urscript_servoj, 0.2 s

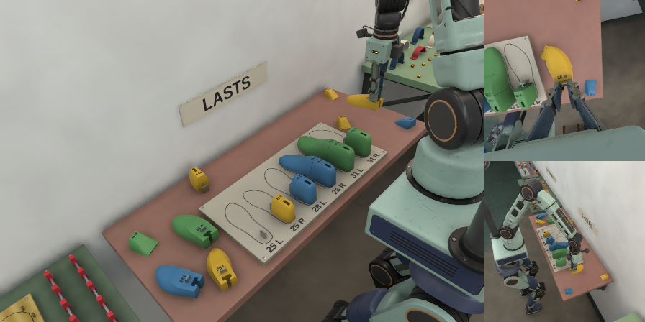R joints 31 29 -15 111 10 41 -56, 364 -315 133, 0 -1 -100, 7 -100 1, 15. Torso joints 377. Base. Camera -107 615 724, 60 -48 -64, -68 -73 -10
servoj([0.5443, 0.5028, -0.2564, 1.9302, 0.1775, 0.7206, -0.9769])
rq_move(227)
set_torso([0.377])
set_base([0.000, 0.000, 0.0000])

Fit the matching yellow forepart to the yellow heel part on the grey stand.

servoj([0.4430, 0.4271, -0.2566, 2.0401, 0.1605, 0.6920, -0.8666])
rq_move(255)
set_base([0.000, 0.000, -0.0001])
